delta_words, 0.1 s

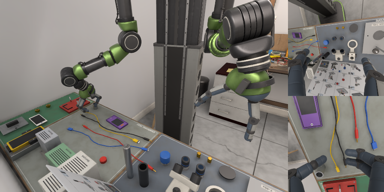R -330 499 786, 0 100 0, -70 0 -72, 41, tips 0 -29 130, 12 28 131, -12 28 131. L 203 270 359, -24 95 19, 64 30 -71, 126, tips 0 75 145, 12 -74 147, -12 -74 147. Base. Camera 569, -2 48 88, 100 5 0

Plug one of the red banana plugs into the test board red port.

R away 1 tipaway 0t500500500i500500500m500500500 L away 1 tipaway 0 B533504522
